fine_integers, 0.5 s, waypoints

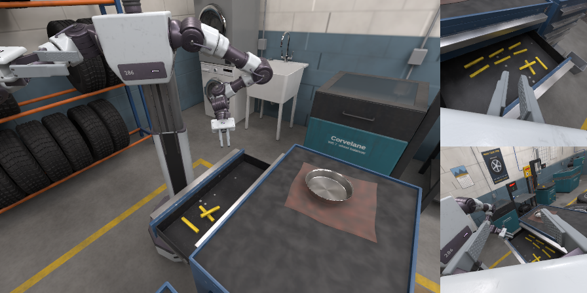R 471 -66 670, -23 97 -9, 97 23 -6, 104. L 241 314 226, 82 1 -58, -1 -100 -3, 20. Camera 998 252 768, -82 4 -58, 8 100 -4
47111,-6601,67007,-11307,-13440,-9522,10400,24139,31409,22565,-27707,346,-14384,1999

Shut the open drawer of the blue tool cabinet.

47124,-6656,66984,-11307,-13440,-9535,10400,16579,25112,15694,-27851,37,-14611,1700
